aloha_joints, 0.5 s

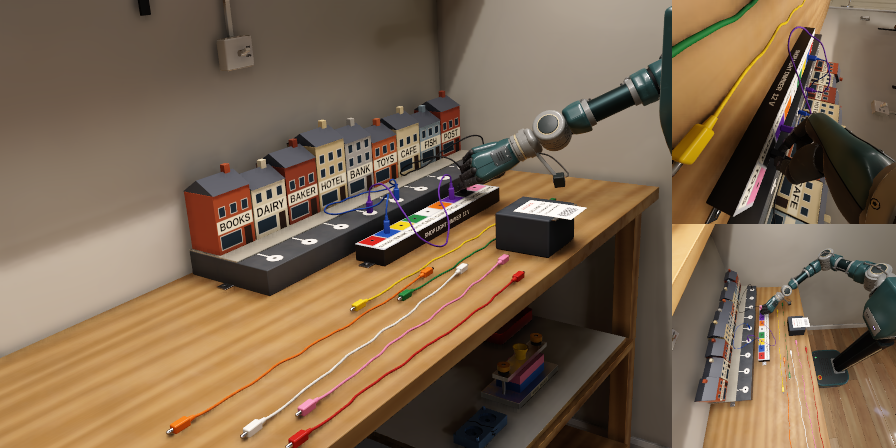R joints 63 64 -91 88 117 -2 -110, 648 -288 57, 81 -20 -54, 22 97 -3, 0, tips 15 38 123, 16 58 125, 6 45 62, -10 43 56, -22 42 51. Torso joints 694. Base. Camera -220 1153 550, 62 -71 -32, -77 -64 -8
[1.100, 1.122, -1.583, 1.544, 2.043, -0.036, -1.913, 0.00, 0.015, 0.038, 0.123, 0.016, 0.058, 0.125, 0.006, 0.045, 0.062, -0.010, 0.043, 0.056, -0.022, 0.042, 0.051, 0.694, 0.000, 0.000, 0.000]

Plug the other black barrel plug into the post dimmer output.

[0.718, 1.044, -0.983, 1.367, 2.241, -0.496, -2.426, 0.00, 0.022, 0.066, 0.110, 0.023, 0.026, 0.108, 0.006, 0.045, 0.063, -0.010, 0.044, 0.056, -0.021, 0.042, 0.051, 0.693, 0.000, 0.000, 0.000]
